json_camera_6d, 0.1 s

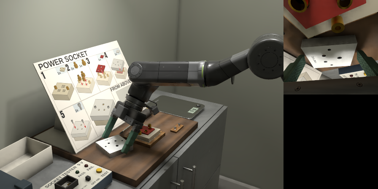R -84 150 1002, -45 89 -1, 61 30 -74, 102. Camera 550, 1 -93 -36
{"arm": {"position": [-0.084, 0.150, 1.002], "rotation": [0.656, 0.336, 0.676, 0.607, 0.298, -0.737], "gripper": 0.102}}

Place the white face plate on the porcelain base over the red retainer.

{"arm": {"position": [-0.085, 0.153, 1.003], "rotation": [0.656, 0.336, 0.676, 0.607, 0.298, -0.737], "gripper": 0.102}}
